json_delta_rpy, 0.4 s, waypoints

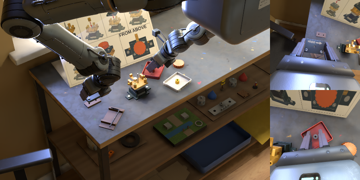R 487 -100 29, 55 15 -82, 26 -97 0, 26. L 401 234 135, 57 0 -82, 1 -100 1, 63. Base. Camera -629 799 1148, 61 -44 -66, -60 -80 -2

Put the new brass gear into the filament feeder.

{"right": {"position": {"x": -2.5, "y": -0.6, "z": 30.9}}, "left": {"position": {"x": 0.0, "y": 0.0, "z": 0.1}, "grip": 0.50}, "base": {"forward": -0.1, "left": 0.1, "turn_left": 0.0}}
